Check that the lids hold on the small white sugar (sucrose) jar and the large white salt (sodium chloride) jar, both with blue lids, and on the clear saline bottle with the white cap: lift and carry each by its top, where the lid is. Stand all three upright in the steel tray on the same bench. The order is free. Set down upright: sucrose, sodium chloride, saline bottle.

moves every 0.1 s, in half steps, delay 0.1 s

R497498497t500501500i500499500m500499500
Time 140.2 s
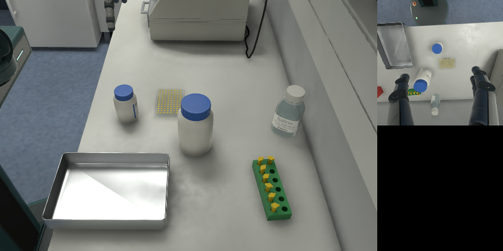C546 R462592426500600500500500600106t500437622i510562623m490562623e419525388

R497508497500498500500t500509500i500491500m500491500
R496524496501496499500t500512500i500488500m500488500
R495546494501494499500t500511500i500489500m500489500
R495566491500492500500t500509499i500490499m500490499
R493580490500490500500t500507499i500490499m500490499
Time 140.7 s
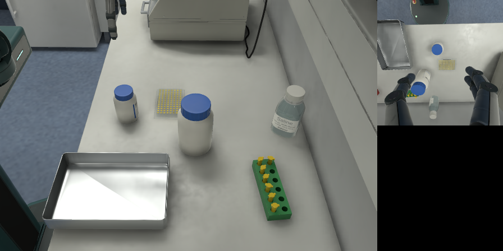C546 R462602425500600500496500600085t500449623i510549624m490549624e421526389

R493588490501488499500t500506500i500496500m500496500
R495584491500490497500t500506500i500496500m500496500
R493572493500490497500t500502501i500494500m500494500
R492560494501492499500t500499500i500498500m500498500
R493550496501494499500t500501500i500499500m500499500
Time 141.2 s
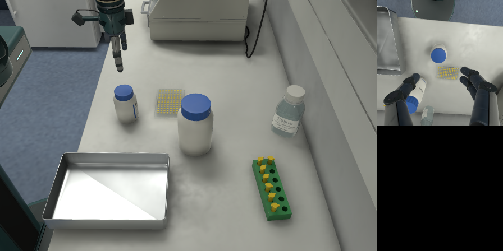C546 R461624423501600500487500599071t500455623i510540623m490540623e427530394

R494550497500496500500t500508500i500495500m500495500
R494558497500496500500t500516499i500488499m500488499
R496556496501494499500t500501500i500501500m500501500
R497542497
R497524497t500492500
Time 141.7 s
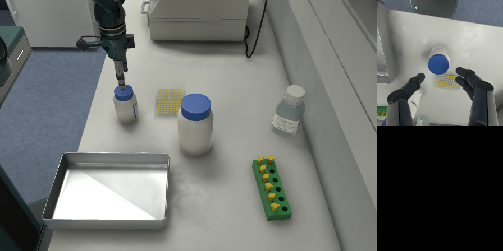C546 R460638423501600500482500598062t500462623i510538623m490538623e433535399

hold
R497500497
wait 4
R497498497
hold
hold
R497500497t500502500i500499500m500499500
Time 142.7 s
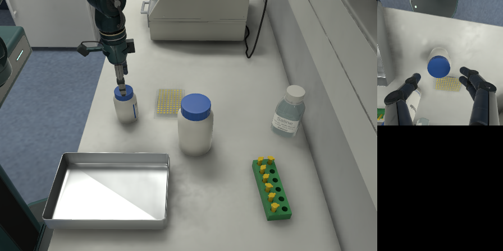C546 R460639423502600501482500598069t500458622i510541623m490541623e434536400

R497510497t500504500i500498500m500498500
R496520496t500509500i500494500m500494500
R496528496t500501500i500499500m500499500
R497532494t500508500i500493500m500493500
R499526496t500499500i500497500m500497500
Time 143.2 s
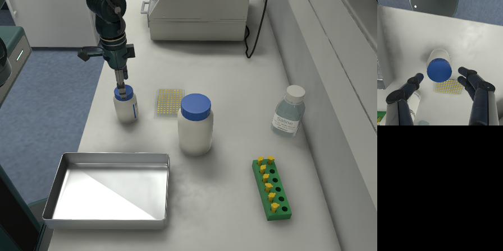C546 R459645422501600501482500598061t500463622i510538623m490538623e437539402

R497520497t500501500i500496500m500496500
Rt500502500
Rt500512498i500492499m500492499
R499500499t500501500i500499500m500499500
Rt500506499i500494499m500494499
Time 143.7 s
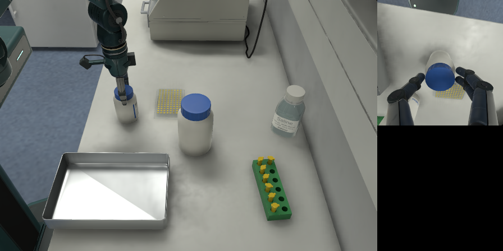C546 R459648422502600501482500598046t500470622i510531623m490531623e438541403

Rt500512497i500489498m500488498
Rt500524493i500480496m500479496
Rt500524492i500480495m500480495
R497492497t500525492i500480495m500480495
R497482497
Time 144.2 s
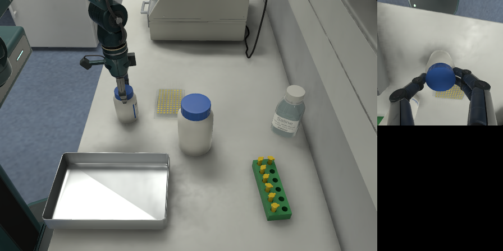C546 R460648422501600501482500598041t500472622i510528622m490528622e438541403

R497470497
R499456499
R499450499
R496456498
R496470498
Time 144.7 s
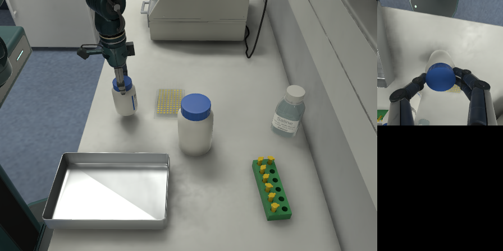C546 R459637422502600501482500598041t500472622i510528622m490528622e433534398

R499486499
hold
hold
R497498497
hold
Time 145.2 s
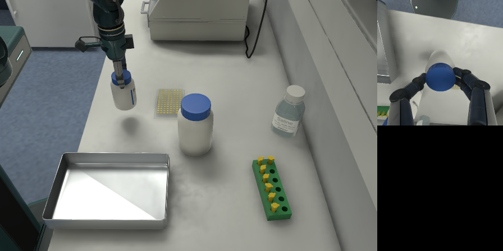C546 R460636422502600501482500598041t500472622i510528622m490528622e432534398

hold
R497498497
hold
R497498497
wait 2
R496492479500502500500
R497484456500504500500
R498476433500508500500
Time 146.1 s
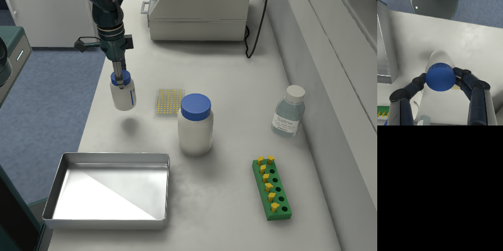C546 R459635419501600500483500599041t500472622i510528622m490528622e430532394

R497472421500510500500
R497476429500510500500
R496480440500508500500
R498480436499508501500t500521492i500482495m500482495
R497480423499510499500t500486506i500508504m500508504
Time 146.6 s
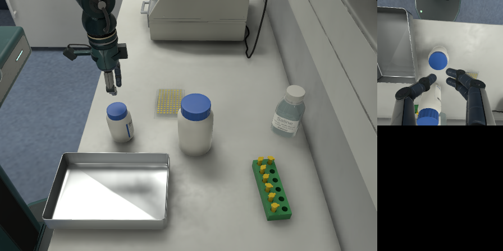C546 R459629401501600501491499600003t500493615i510511618m490511618e424528381

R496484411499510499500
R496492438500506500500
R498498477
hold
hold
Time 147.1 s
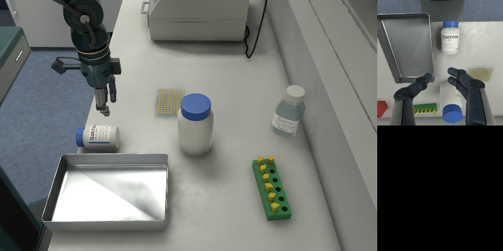C546 R459626386502600501497499600028t500478622i510520623m490521623e420527374

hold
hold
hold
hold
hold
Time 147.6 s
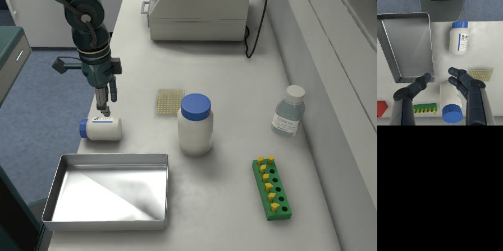C546 R459626386502600500497500600029t500477622i510521623m490521623e420527374

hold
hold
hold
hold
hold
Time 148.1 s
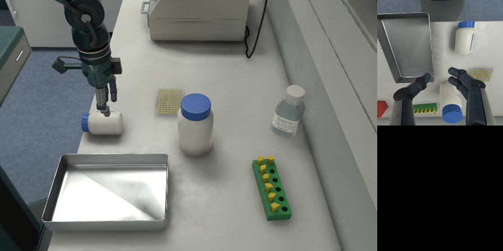C546 R459626386502600500497500600029t500477622i510521623m490521623e420527374

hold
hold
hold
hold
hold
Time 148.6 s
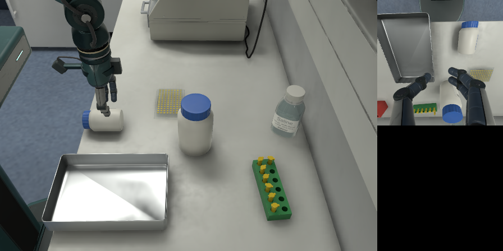C546 R459626386502600500497500600029t500477622i510521623m490521623e420527374

hold
hold
R487506509500500497500t500495500i500506500m500506500
R474512525499500496500t500487500i500514500m500514500
R460518540500502494500t500479500i500522500m500522500
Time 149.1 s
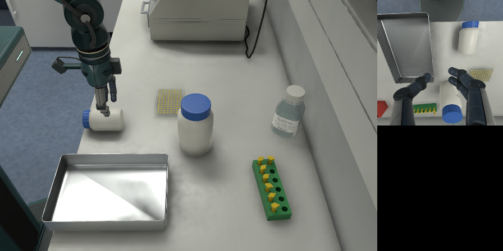C546 R457627388503600500497500600033t500475622i510523623m490523623e420527375

R453524549502502493500e489504521
R450530555500502492500e486508524
R447532555500502492500e492514532
R449534553502502493500e493514542
R452538551500502494500e490522545
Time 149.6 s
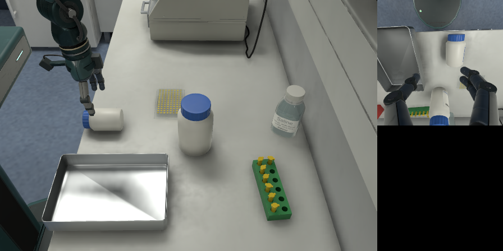C546 R445635402510599500498501600072t500456622i510543623m490543623e417530384

R459540544500502494500
R465540536502502496500
R475536523503502497500
R487532509
R494520503501500499500
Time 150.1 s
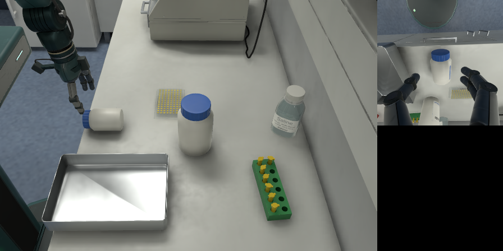C546 R436646412515599500500500600073t500456622i510543623m490543623e414538393

hold
hold
hold
hold
hold
R503498500
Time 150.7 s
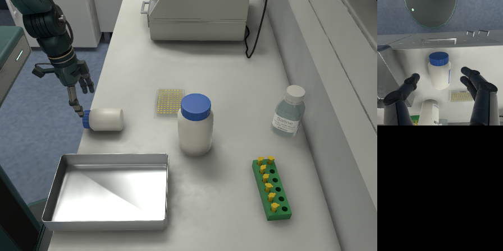C546 R436647412515599500500500600073t500456622i510543623m490543623e414538394

hold
hold
R499500499
hold
R499502499
R499514499
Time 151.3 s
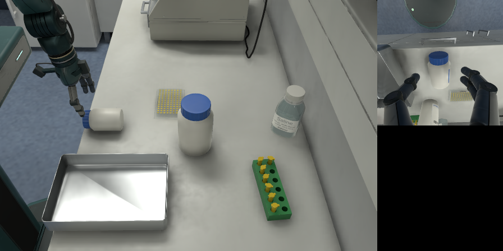C546 R436647412515599500500500600073t500456622i510543623m490543623e414538394

R500526497
R500538497
R499546496500498500500t500502500i500499500m500499500
R500546497i500498500m500498500
R500540497t500504500i500495500m500496500
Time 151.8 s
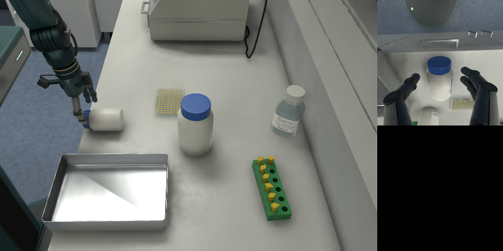C546 R436658412515599500499500600071t500457622i510543623m490543623e415548397

R499532499t500505500i500497500m500497500
R499524499t500513499i500492500m500492500
Rt500500501i500498500m500498500
R501502499t500507500i500491500m500491500
R500500500t500495500i500502500m500501500
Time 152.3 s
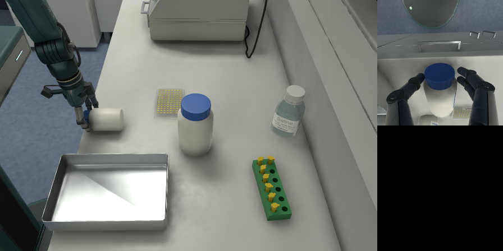C546 R436663412515599500499500600059t500464623i510536623m490537623e415553397

Rt500507500i500492500m500492500
Rt500511500i500488500m500488500
Ri500488500m500488500
Rt500503500i500498500m500497500
Rt500512497i500494498m500490498
